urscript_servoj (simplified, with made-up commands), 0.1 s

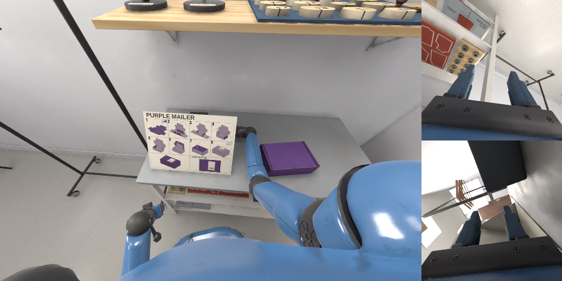R joints 14 25 67 89 -82 -168, 656 -128 920, 38 93 -2, -16 5 -99, 44. L joints -5 -34 136 -6 -79 15, 317 219 768, 40 7 -91, -18 98 0, 62. Torso joints 597. Base. Head -12 52. Camera 104 -15 1516, 61 -13 -78, -20 -98 0
right: servoj([0.2371, 0.4385, 1.1741, 1.5458, -1.4235, -2.9291])
right: rq_move(137)
left: servoj([-0.0818, -0.5871, 2.3799, -0.1033, -1.3853, 0.2589])
left: rq_move(86)
set_torso([0.597])
set_base([0.000, 0.000, 0.0000])
set_head([-0.2025, 0.8989])

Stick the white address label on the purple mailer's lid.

right: servoj([0.2083, 0.4488, 1.1583, 1.5450, -1.3948, -2.9339])
right: rq_move(148)
left: servoj([-0.0796, -0.5869, 2.3790, -0.1021, -1.3845, 0.2568])
set_base([0.000, 0.000, 0.0002])
